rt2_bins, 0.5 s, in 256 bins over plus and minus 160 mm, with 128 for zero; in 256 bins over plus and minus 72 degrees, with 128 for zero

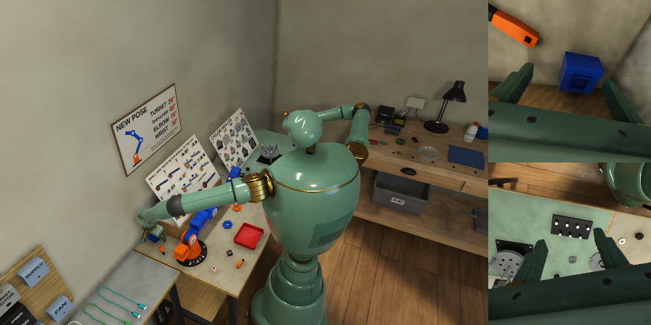R 436 -240 248, 1 1 -100, -89 45 0, 65. L 379 637 36, 27 -11 -96, 78 60 15, 96. Base. Camera -797 671 1354, 72 -33 -62, -42 -91 -1

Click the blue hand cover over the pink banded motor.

0 128 128 128 128 128 128 104 129 128 124 128 128 128 32 128 128 128
